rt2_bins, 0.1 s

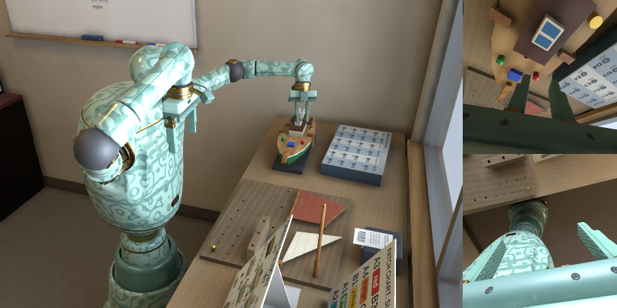R 303 -199 1279, 0 0 -100, 0 -100 0, 110. L 498 545 1025, 13 -36 -92, 94 33 1, 29. Base. Camera 749 -1092 1800, -28 82 -50, 95 32 -1

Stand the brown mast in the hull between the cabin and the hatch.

0 128 128 128 128 128 128 0 128 128 128 128 128 128 187 129 126 126
